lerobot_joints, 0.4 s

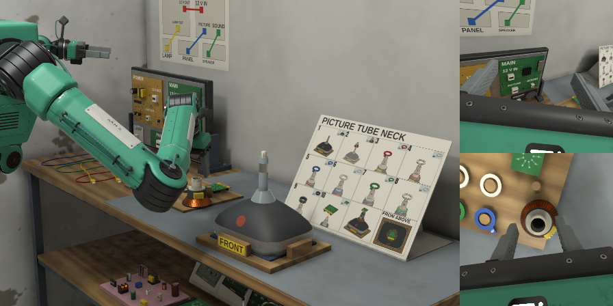R joints 34 43 -39 116 -130 91 22, 559 -229 105, 30 14 -94, 43 -90 0, 56. L joints 21 17 15 136 -126 77 -11, 556 260 397, 85 -52 -10, -52 -85 -2, 110. Torso joints 652. Base. Camera -538 -1754 637, 61 76 -25, 78 -62 0
{"right_j1.pos": 34.1, "right_j2.pos": 43.4, "right_j3.pos": -39.4, "right_j4.pos": 116.0, "right_j5.pos": -130.3, "right_j6.pos": 91.4, "right_j7.pos": 22.5, "right_grip.pos": 51, "left_j1.pos": 21.0, "left_j2.pos": 16.8, "left_j3.pos": 15.4, "left_j4.pos": 135.8, "left_j5.pos": -125.8, "left_j6.pos": 76.7, "left_j7.pos": -10.7, "left_grip.pos": 100, "t1.pos": 652.4, "forward.pos": 0.0, "left.pos": 0.0, "turn_left.pos": 0.0}

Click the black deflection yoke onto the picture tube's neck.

{"right_j1.pos": 31.7, "right_j2.pos": 43.3, "right_j3.pos": -40.7, "right_j4.pos": 114.3, "right_j5.pos": -132.9, "right_j6.pos": 87.7, "right_j7.pos": 21.6, "right_grip.pos": 51, "left_j1.pos": 21.0, "left_j2.pos": 16.8, "left_j3.pos": 15.4, "left_j4.pos": 135.8, "left_j5.pos": -125.9, "left_j6.pos": 76.6, "left_j7.pos": -10.7, "left_grip.pos": 100, "t1.pos": 652.5, "forward.pos": 0.0, "left.pos": 0.0, "turn_left.pos": 0.0}
